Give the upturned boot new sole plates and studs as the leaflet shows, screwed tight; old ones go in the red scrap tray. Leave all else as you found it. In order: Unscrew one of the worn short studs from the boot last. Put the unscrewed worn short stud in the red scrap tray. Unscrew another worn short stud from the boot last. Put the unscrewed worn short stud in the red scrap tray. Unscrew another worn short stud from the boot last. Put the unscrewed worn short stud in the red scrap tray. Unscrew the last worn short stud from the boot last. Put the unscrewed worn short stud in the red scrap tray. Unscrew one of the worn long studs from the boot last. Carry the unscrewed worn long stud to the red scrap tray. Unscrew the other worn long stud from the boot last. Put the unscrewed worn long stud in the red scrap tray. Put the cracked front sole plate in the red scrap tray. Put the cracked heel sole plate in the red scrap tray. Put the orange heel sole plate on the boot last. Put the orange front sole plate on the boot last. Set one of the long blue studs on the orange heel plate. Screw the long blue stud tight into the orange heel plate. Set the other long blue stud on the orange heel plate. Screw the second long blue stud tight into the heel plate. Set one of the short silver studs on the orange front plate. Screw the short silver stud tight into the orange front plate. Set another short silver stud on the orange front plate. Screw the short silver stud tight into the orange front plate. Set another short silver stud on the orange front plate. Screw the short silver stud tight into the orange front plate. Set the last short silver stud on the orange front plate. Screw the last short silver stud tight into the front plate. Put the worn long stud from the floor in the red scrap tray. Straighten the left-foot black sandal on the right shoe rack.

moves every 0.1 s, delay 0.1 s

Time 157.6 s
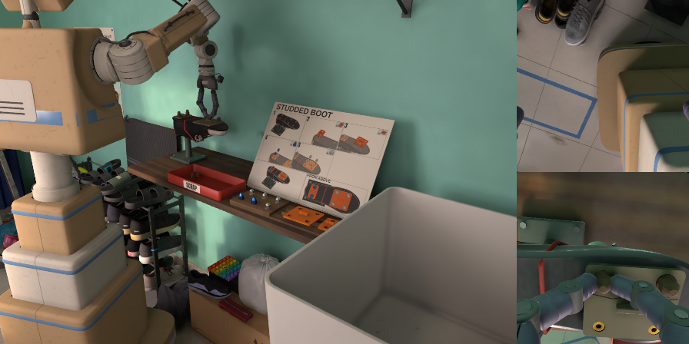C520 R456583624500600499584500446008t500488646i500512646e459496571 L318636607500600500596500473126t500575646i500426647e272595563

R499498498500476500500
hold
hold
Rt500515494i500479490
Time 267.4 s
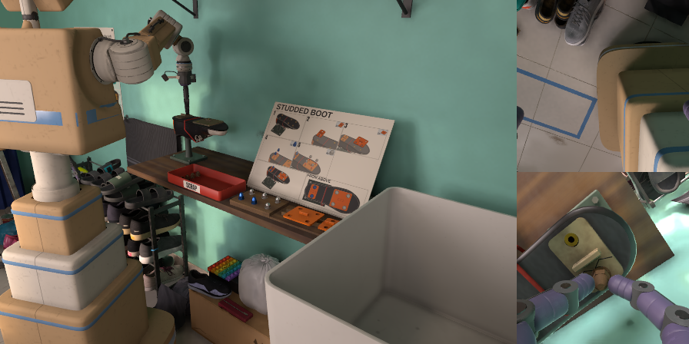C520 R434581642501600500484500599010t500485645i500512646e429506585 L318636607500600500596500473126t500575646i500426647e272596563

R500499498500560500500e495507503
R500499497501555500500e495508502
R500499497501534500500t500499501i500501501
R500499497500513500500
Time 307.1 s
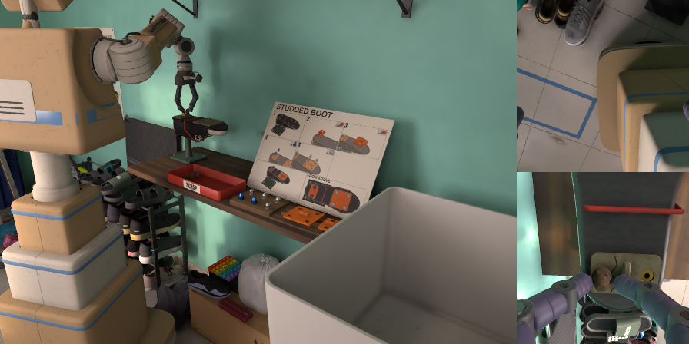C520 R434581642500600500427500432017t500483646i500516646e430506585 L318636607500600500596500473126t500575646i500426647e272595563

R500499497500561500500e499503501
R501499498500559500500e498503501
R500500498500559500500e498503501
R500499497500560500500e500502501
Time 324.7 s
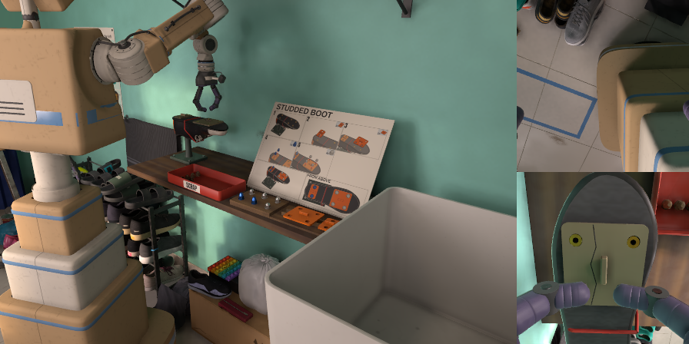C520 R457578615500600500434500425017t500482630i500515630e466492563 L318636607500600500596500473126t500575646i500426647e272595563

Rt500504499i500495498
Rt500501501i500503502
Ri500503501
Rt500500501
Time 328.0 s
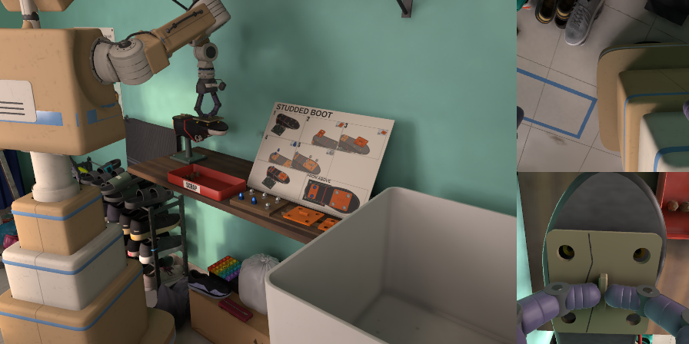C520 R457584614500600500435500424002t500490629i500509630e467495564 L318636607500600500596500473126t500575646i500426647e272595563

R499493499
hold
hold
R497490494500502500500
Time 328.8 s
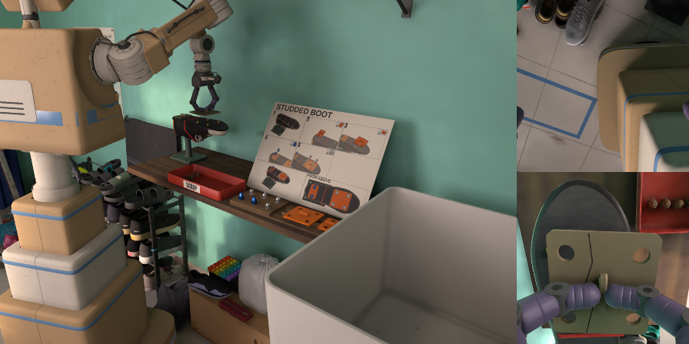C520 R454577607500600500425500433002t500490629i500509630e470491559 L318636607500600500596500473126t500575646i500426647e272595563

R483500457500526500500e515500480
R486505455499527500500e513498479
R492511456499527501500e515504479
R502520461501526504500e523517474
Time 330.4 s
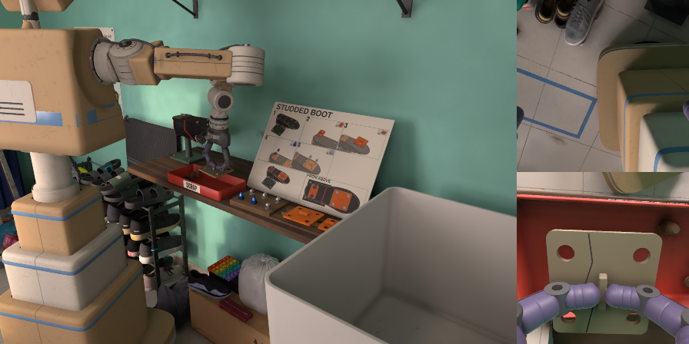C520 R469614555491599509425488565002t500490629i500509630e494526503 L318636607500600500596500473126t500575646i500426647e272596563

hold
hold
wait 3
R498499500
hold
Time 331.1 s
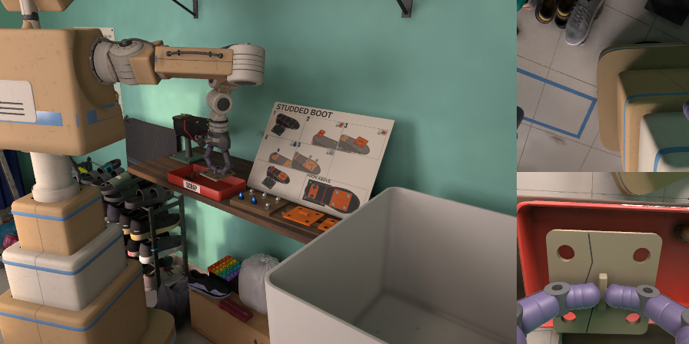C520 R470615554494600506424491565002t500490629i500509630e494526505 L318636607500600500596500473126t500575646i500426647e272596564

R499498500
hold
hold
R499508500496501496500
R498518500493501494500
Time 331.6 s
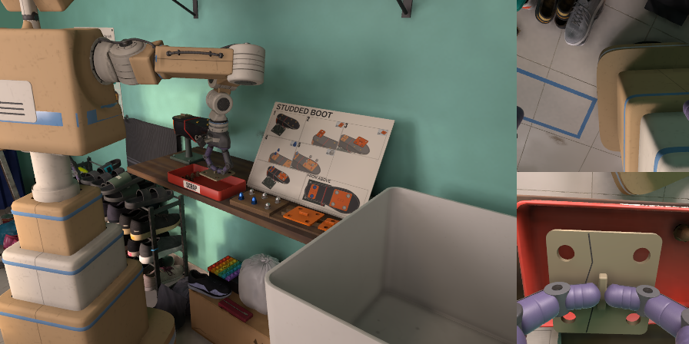C520 R470615554494600506424491565002t500490629i500509630e494525505 L318636607500600500596500473126t500575646i500426647e272596564

R498523500495500495500e501502531 Le502500501
R499522499e499510514
R499518498e499510506
R499512499
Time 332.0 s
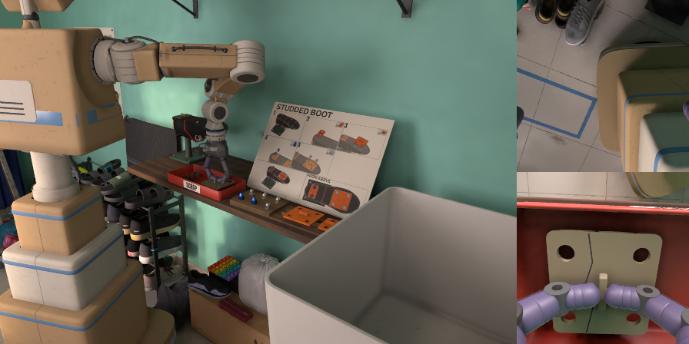C520 R470625554500600499424501566002t500490629i500509630e495525517 L318636607500600500596500473126t500575646i500426647e272596563

R499505500
hold
hold
hold
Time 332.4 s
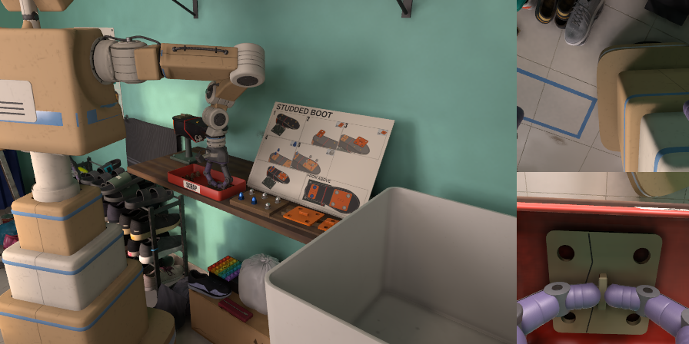C520 R470628554500600500424500565002t500490629i500509630e494527518 L318636607500600500596500473126t500575646i500426647e272595563

R499499499t500502500
Rt500501500i500499500
R499498499t500499500i500501500
Rt500497500i500503500
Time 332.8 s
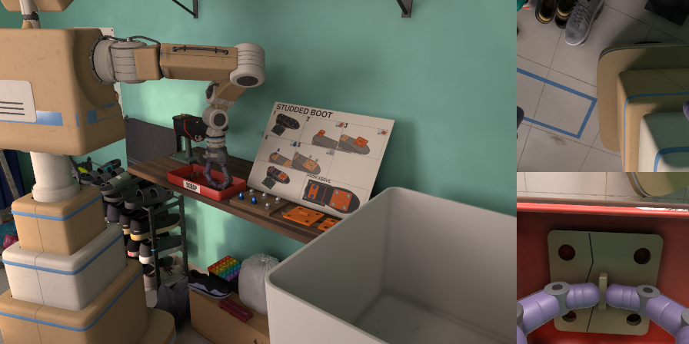C520 R470628554500600500424500565003t500490630i500509630e494527518 L318636607500600500596500473126t500575646i500426647e272595563

Rt500496499i500504499
hold
Rt500498500i500503500
Ri500502501
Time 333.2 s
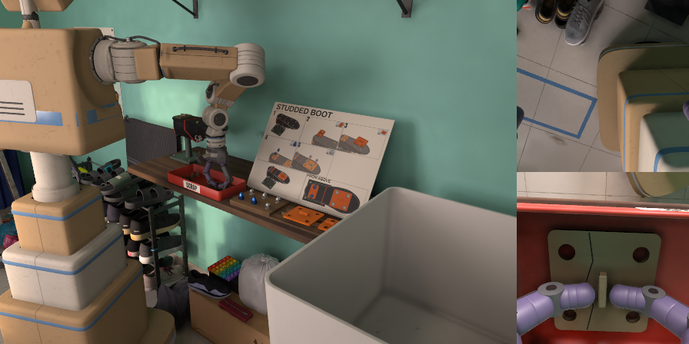C520 R470628554500600500424500565011t500486629i500513630e495527518 L318636607500600500596500473126t500575646i500426647e272595563

Rt500499501
Re500502499
R499496500
R499488499500499500500i500501500
R499477500501496501500
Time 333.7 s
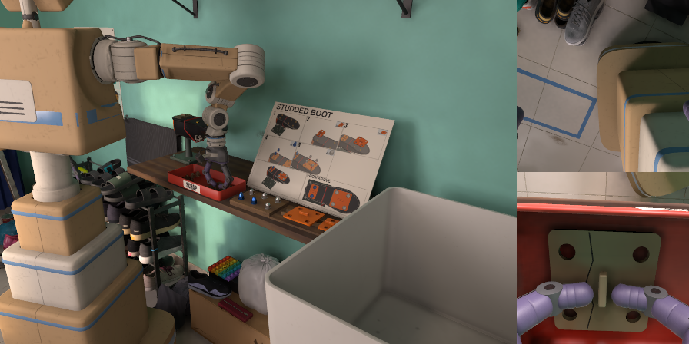C520 R470628554500600500424500565013t500485630i500514630e495527518 L318636607500600500596500473126t500575646i500426647e272595563

R498465503506490505500
R495458508510484508500
R485465523511481507500
R475474538509479503500
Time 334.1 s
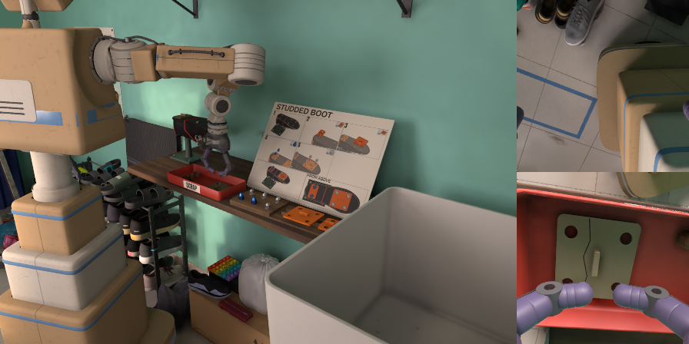C520 R469615556493599508417490554014t500485630i500515630e494526506 L318636607500600500596500473126t500575646i500426647e272595563

R466476544502478499500
R462473540497478495500e492472576
R459470537494478492500e479463585
R460468533492479491500e463454582
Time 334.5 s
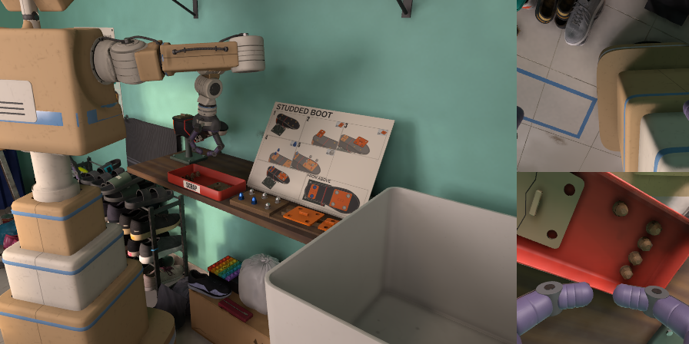C520 R456604573491599510404488524014t500485630i500515630e493518527 L318636607500600500596500473126t500575646i500426647e272596564

R458467534494478493500e458458569
R460468534497478496500e458466550
R461470533499478499500e459467535
R461470533500478500500e459470528
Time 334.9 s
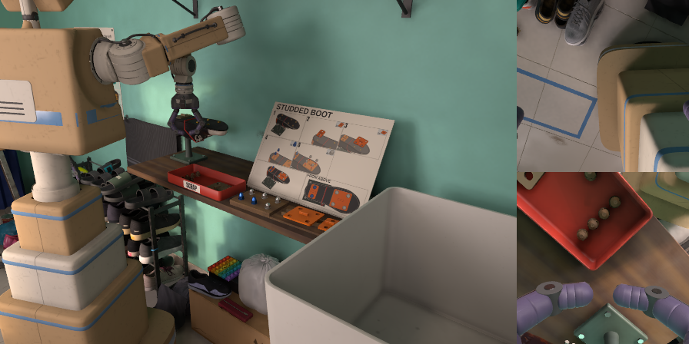C520 R442593586500600500400500497014t500485630i500515630e477501556 L318636607500600500596500473126t500575646i500426647e272595563

R462469535501478500500
R466471537501478500500
R478476544500478501500
R491482551500478501500
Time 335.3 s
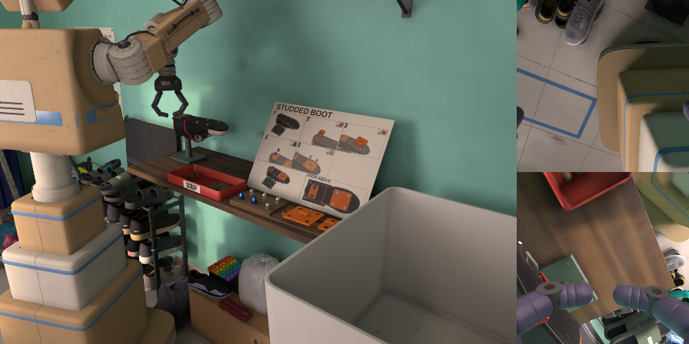C520 R424579603501600500408501462014t500485630i500515630e460491567 L318636607500600500596500473126t500575646i500426647e272596563

R506490554501478500500
R516496551501480500500
R520499546501482500500
R518502538502485500500
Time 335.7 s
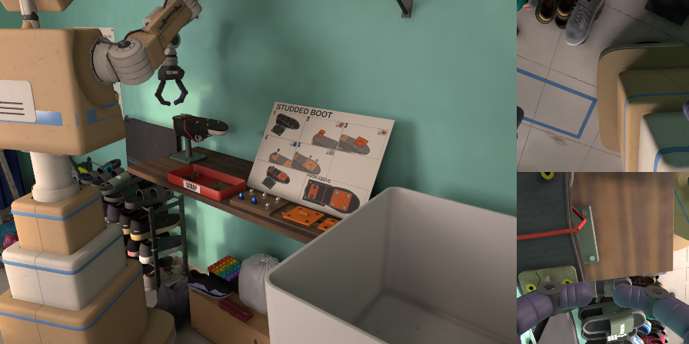C520 R425574625500600498424499435014t500485630i500515630e444491576 L318636607500600500596500473126t500575646i500426647e272596563

R512507524502491499500
R507511512
R505509504
hold
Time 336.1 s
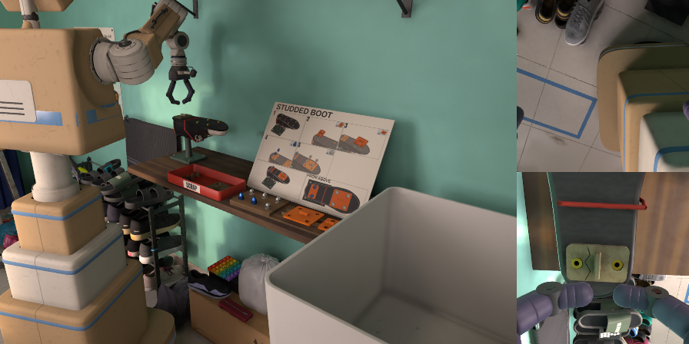C520 R429577637500600499435499424014t500485630i500515630e434497581 L318636607500600500596500473126t500575646i500426647e272596563

hold
hold
hold
hold
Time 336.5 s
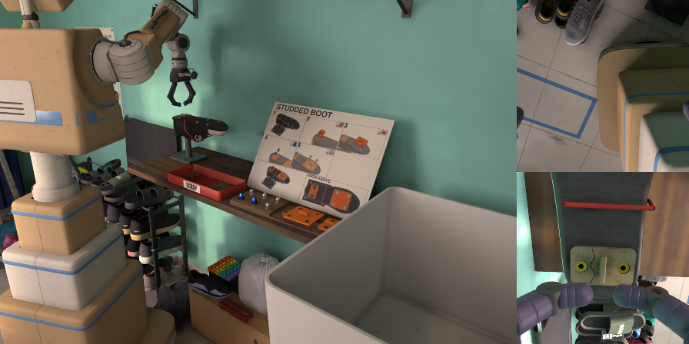C520 R430578638500600500435500424014t500485630i500515630e434497582 L318636607500600500596500473126t500575646i500426647e272596563

R501499498
R502499497
hold
hold
hold
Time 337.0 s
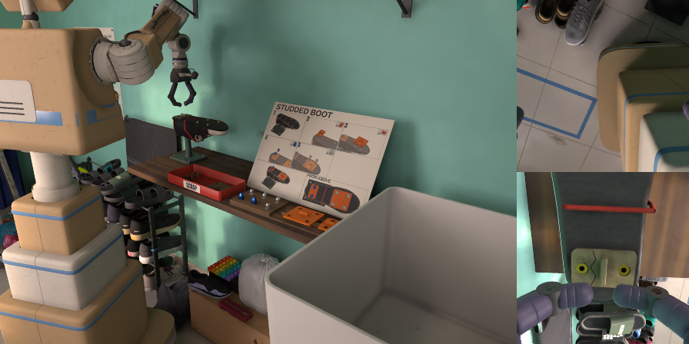C520 R431578638500600500434500424014t500485630i500515630e435497581 L318636607500600500596500473126t500575646i500426647e272596563

R500506498500501500500
R499514498
R500518498
R500517498
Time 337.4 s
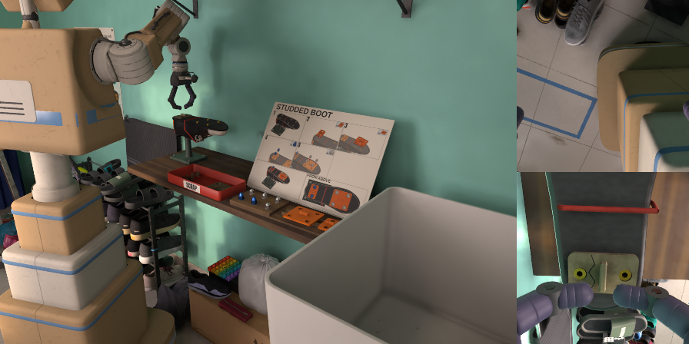C520 R430582638500600499434500425014t500485630i500515630e435499582 L318636607500600500596500473126t500575646i500426647e272596563

R500513498501501500500
R500510498
R500505498
hold
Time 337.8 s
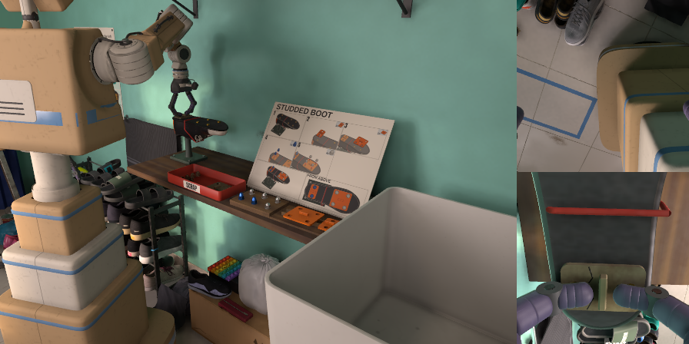C520 R431587638500600500433500426014t500485630i500515630e437502583 L318636607500600500596500473126t500575646i500426647e272596563

hold
Rt500505501i500496501
hold
Rt500504500i500496500
Rt500503500i500495500
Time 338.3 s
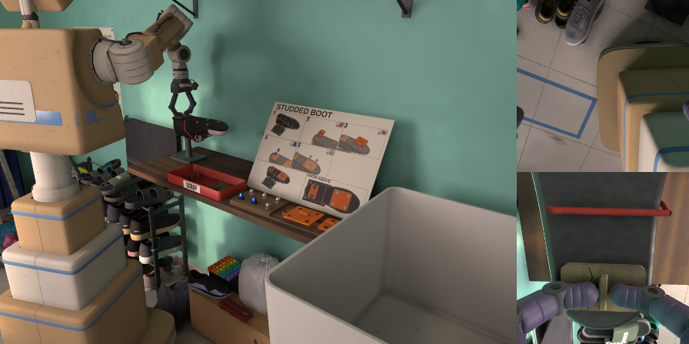C520 R431587638500600500433500426008t500488630i500513630e437502583 L318636607500600500596500473126t500575646i500426647e272596563

Rt500498500i500495500
Ri500498500
Rt500500499i500499499
Rt500503498i500497498
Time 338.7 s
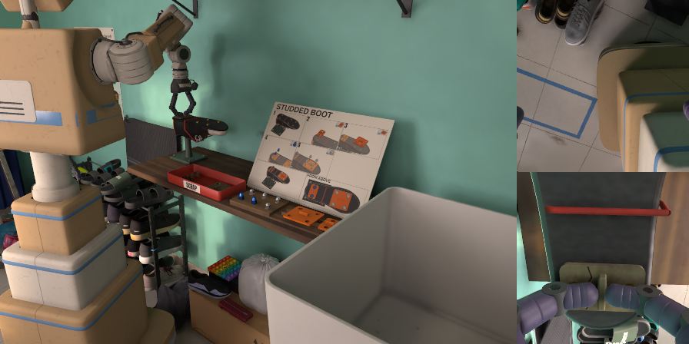C520 R430587637500600500433500426004t500488629i500509630e437502583 L318636607500600500596500473126t500575646i500426647e272596563

Rt500503499
hold
Ri500496499
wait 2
R500496498t500502499
R500492498
R500489499
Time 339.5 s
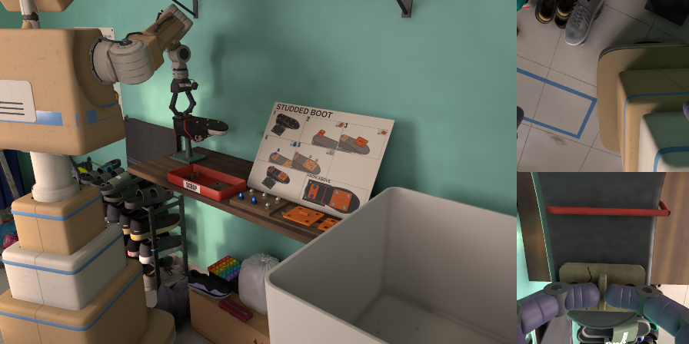C520 R430587637500600500433500426002t500490629i500508630e437502583 L318636607500600500596500473126t500575646i500426647e272596563

R500489499
R500488498
R500489498
R500493498
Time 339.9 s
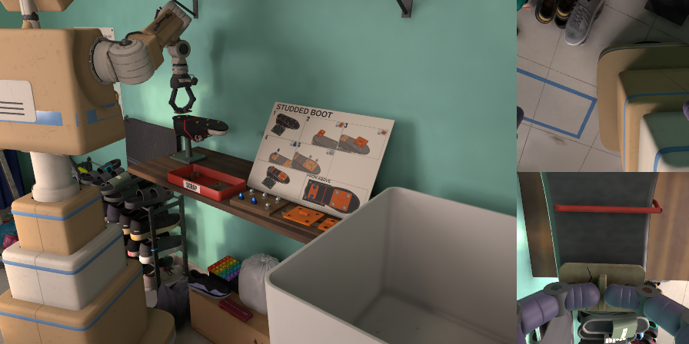C520 R430583638500600500433500426002t500490629i500508630e436500582 L318636607500600500596500473126t500575646i500426647e272596563

hold
hold
hold
R502491492500502500500
R505484483500506500500
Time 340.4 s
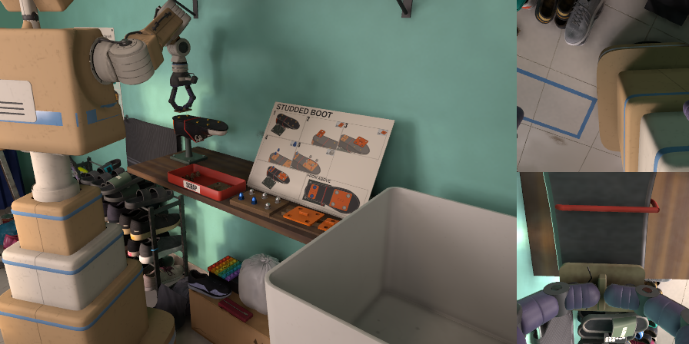C520 R430581638500600500433500426002t500490629i500508630e436499582 L318636607500600500596500473126t500575646i500426647e272596563

R509487469500513500500
R513494458500520500500
R515497452499524501500
R515498450499526501500e543494472
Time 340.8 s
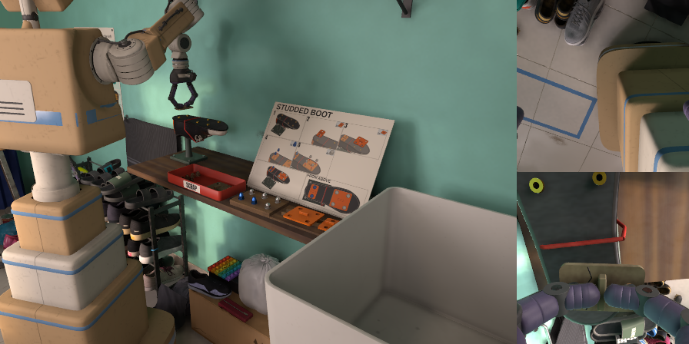C520 R434577626501600501421501439002t500490629i500508630e450494575 L318636607500600500596500473126t500575646i500426647e272596563

R515499450499526500500e536491469
R515499448499526500500e533493467
R514500449499526501500e532500468
R515502451499525501500e530505469
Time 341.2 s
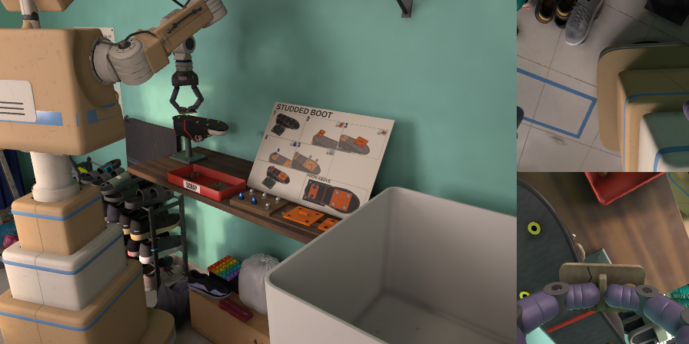C520 R439577608501600501405501468002t500490629i500508630e467491561 L318636607500600500596500473126t500575646i500426647e272596563

R516510453499525501500
R517519457499526501500
R518529464500526503500
R518537472502525506500
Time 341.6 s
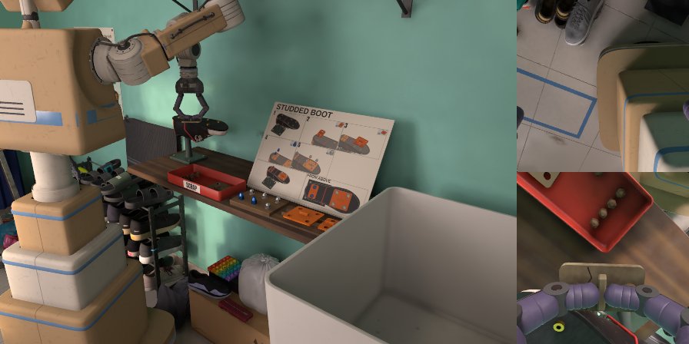C520 R446580588500600502400500504002t500490629i500508630e480495547 L318636607500600500596500473126t500575646i500426647e272596563

R518541477504526507500
R517542479503525506500
R516542480502525504500
R514539483500522502500e509530480
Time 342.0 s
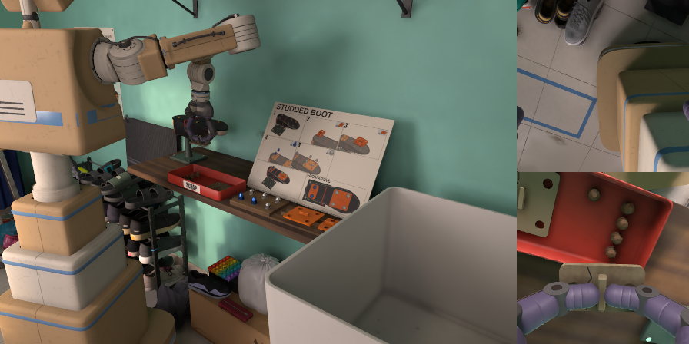C520 R455599576492599507411490545002t500490629i500508630e491510532 L318636607500600500596500473126t500575646i500426647e272596563

R509533488498515499500e502522498
R505526493496508496500
R501513497
R500503498499500498500
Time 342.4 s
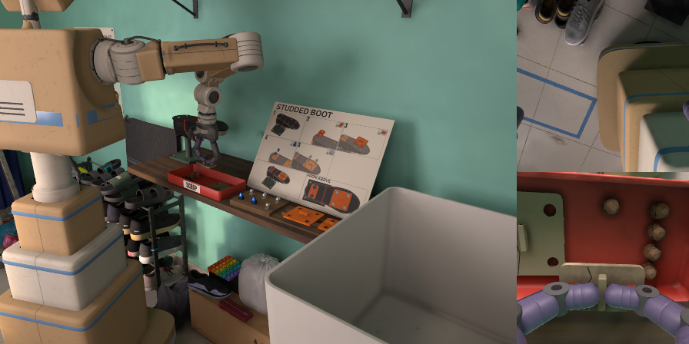C520 R459614571494600506424492565002t500490629i500508630e493520530 L318636607500600500596500473126t500575646i500426647e272596563

hold
R499498499
hold
hold
R498498500t500503499i500496497
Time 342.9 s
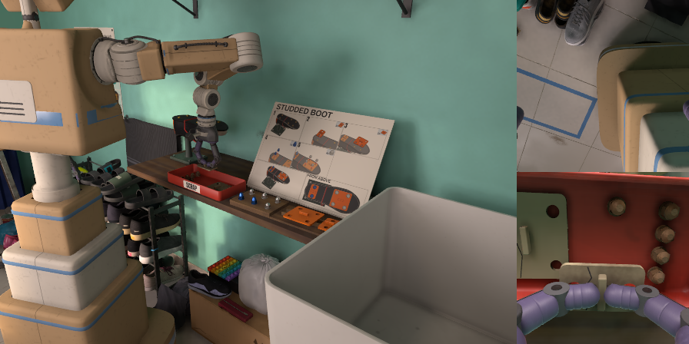C520 R460615570496600505424494565002t500490629i500508630e493520531 L318636607500600500596500473126t500575646i500426647e272596563

R497497501
hold
hold
R499500500
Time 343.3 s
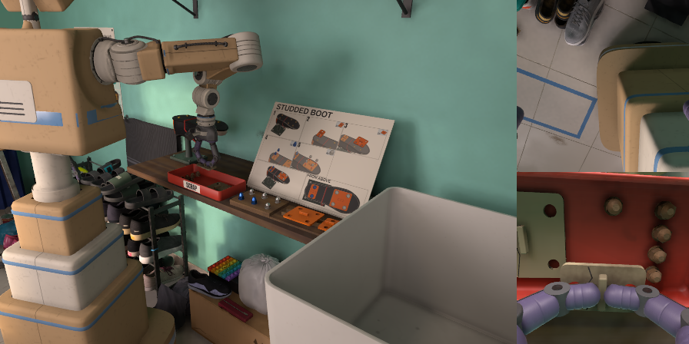C520 R459615571496600505424494565002t500490629i500508629e492520532 L318636607500600500596500473126t500575646i500426647e272596563

R499509500497500498500
R499518500495500496500
R499522500e495515518 Le501500500
R499522500499500498500e497519509
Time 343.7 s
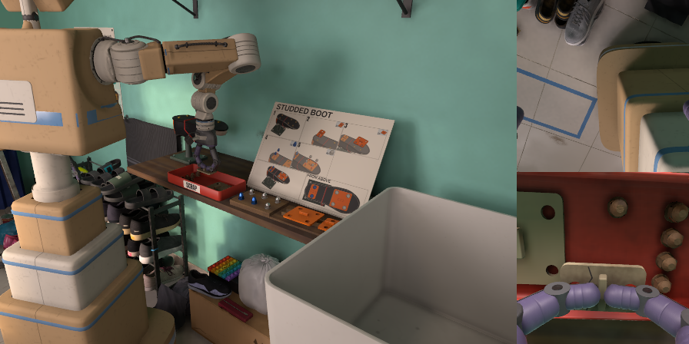C520 R459621571499600500424499565002t500490629i500509629e491521537 L318636607500600500596500473126t500575646i500426647e272596564

R500518498e498514505
R499512499e499506504
R499506499
hold
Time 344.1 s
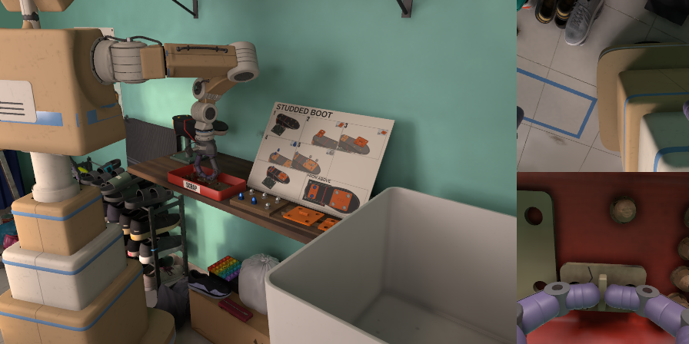C520 R459628571500600500424500565002t500490629i500509629e490527540 L318636607500600500596500473126t500575646i500426647e272596563

hold
hold
Rt500501499i500498499
Rt500499500i500499500
R499498500t500498500i500502500
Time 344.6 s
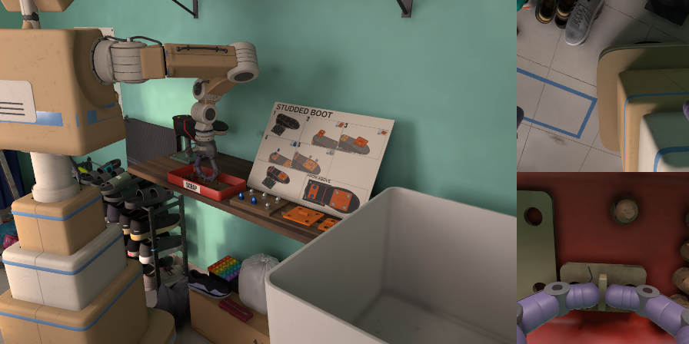C520 R459628571500600500424500565003t500490629i500509630e490527540 L318636607500600500596500473126t500575646i500426647e272596563

Rt500496500i500504500
hold
Ri500504500
hold
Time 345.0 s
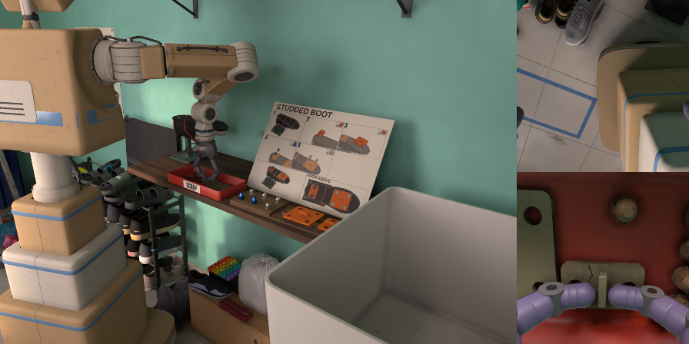C520 R459628571500600500424500565010t500486629i500512630e490527540 L318636607500600500596500473126t500575646i500426647e272596563

Ri500502501
Rt500499501
hold
R499493499
R499483499500498500500
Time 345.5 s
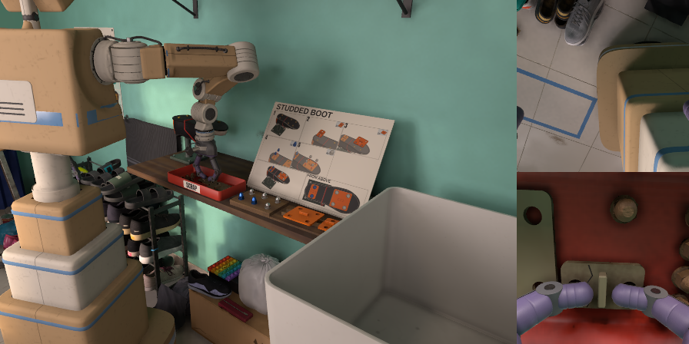C520 R459628571500600500424500565013t500485630i500514631e490527540 L318636607500600500596500473126t500575646i500426647e272596563

R500471498503494502500
R503460496507488505500
R513463486509483506500
R528478472508480503500
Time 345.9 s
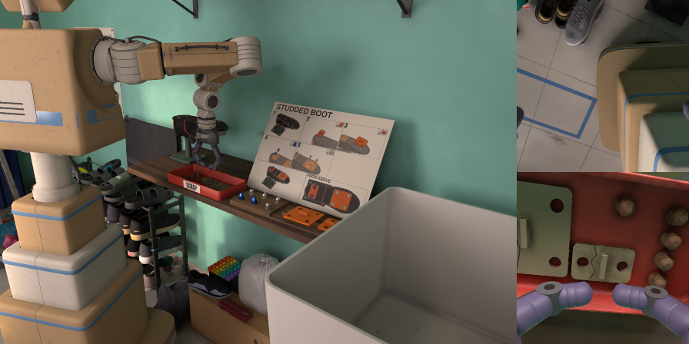C520 R460615570495600507417492555014t500484630i500514631e493523531 L318636607500600500596500473126t500575646i500426647e272596563

R538490463507479499500
R541496460505479496500
R540499460503480493500
R540499460502480491500e484509450
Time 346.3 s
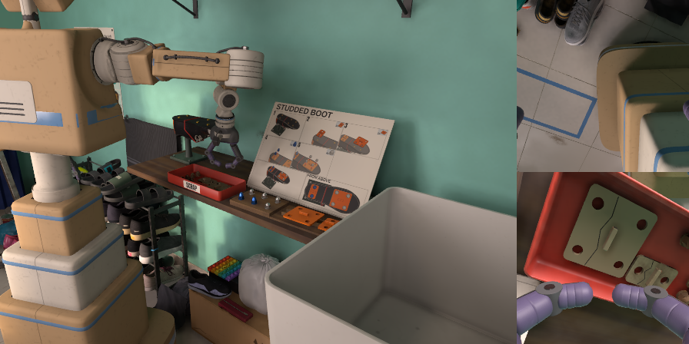C520 R474611557493599514405489530013t500484630i500514631e493527499 L318636607500600500596500473126t500575646i500426647e272596563

R541499459501479491500e483500457
R543499458500479491500e483489462
R543499459499480491500e485486470
R543498459498480491500e486491477
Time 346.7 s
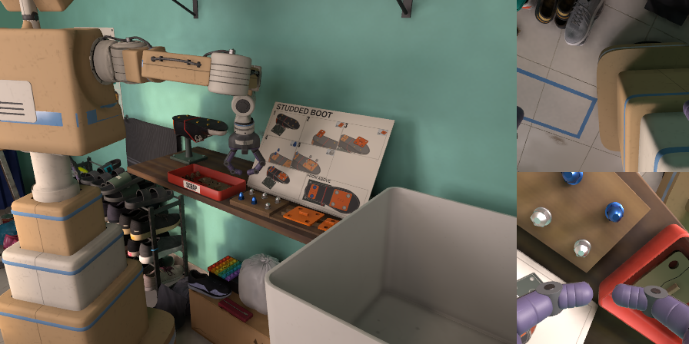C520 R494611538500599515400501496013t500484630i500514631e485528479 L318636607500600500596500473126t500575646i500426647e272596563

R542498460498479492500e487495481
R542499459498479492500e489495485
R541499460497479493500e494495492
R541498460496479493500
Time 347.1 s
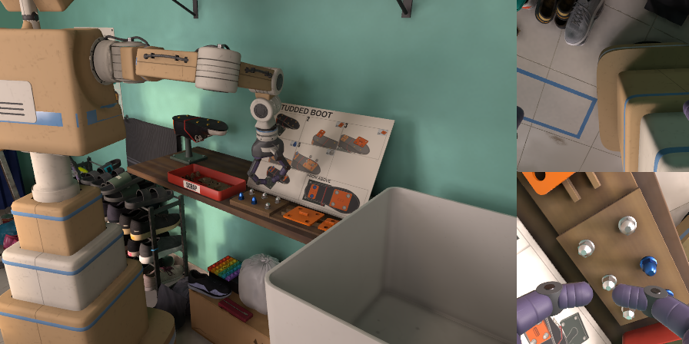C520 R512611520506599514406511466013t500484630i500514631e479525470 L318636607500600500596500473126t500575646i500426647e272596563

R542498459496479494500
R543499459496479494500
R542499461496479494500
R541498461496480495500
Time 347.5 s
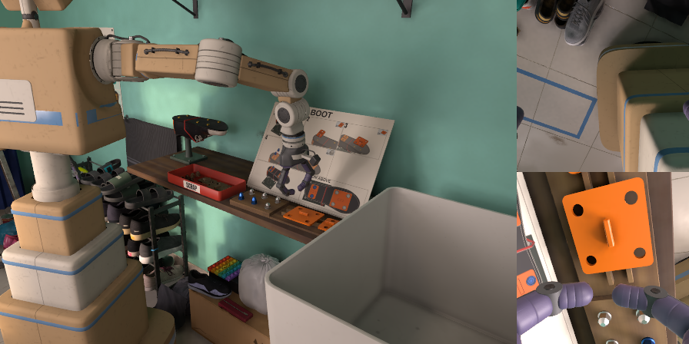C520 R528611505509599512420514442013t500484630i500514631e480521471 L318636607500600500596500473126t500575646i500426647e273595563

R537499464496482496500
R532501470496484497500
R525504477496489500500
R516509486496495502500
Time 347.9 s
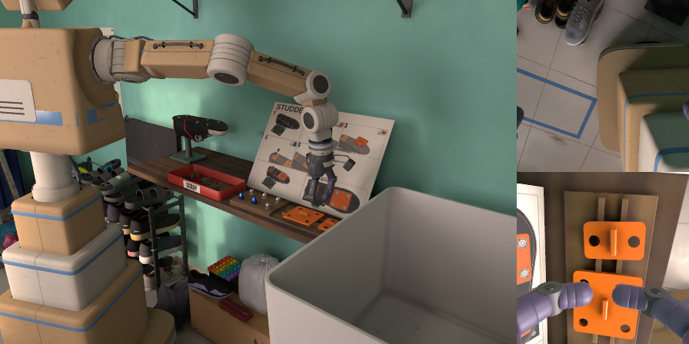C520 R544612490510599510439514422013t500484630i500514631e486520480 L318636607500600500596500473126t500575646i500426647e273595563

R507508494496499502500
R502503498
R499499499499500500500
hold
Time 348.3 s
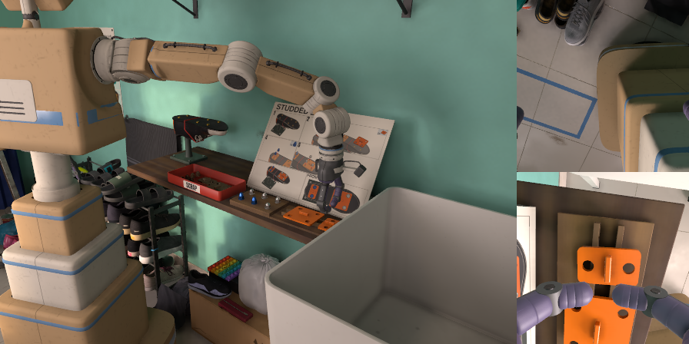C520 R549615486507600506442509419013t500484630i500514631e491525491 L318636607500600500596500473126t500575646i500426647e273595563

R499499500
hold
hold
R499506499498500503500
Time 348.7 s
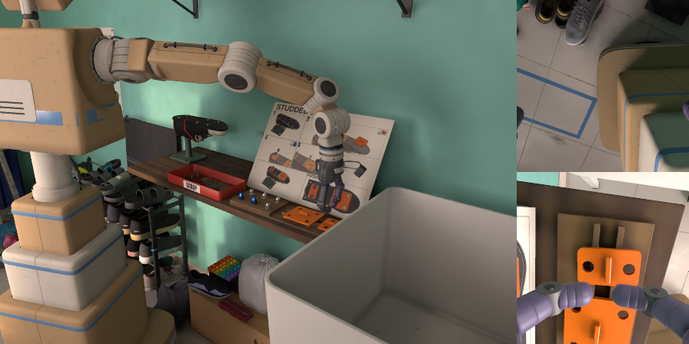C520 R549615486507600505442508419013t500484630i500514631e491525491 L318636607500600500596500473126t500575646i500426647e273595563

R499513499496500505500
R500517500496500504500
R499518499497500503500
R498515499
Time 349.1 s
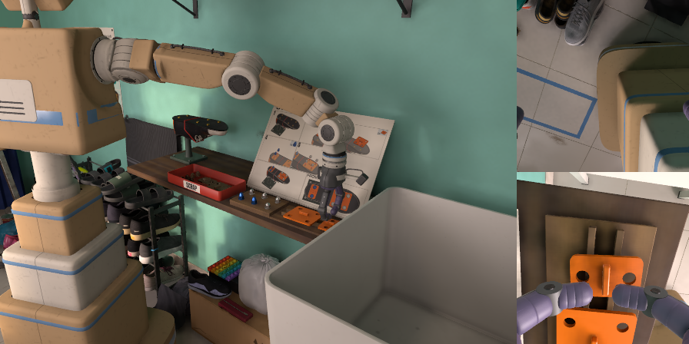C520 R549622486501600501442501419014t500484630i500514631e492530498 L318636607500600500596500473126t500575646i500426647e273595563

R497511499
R498505500
hold
Ri500501500
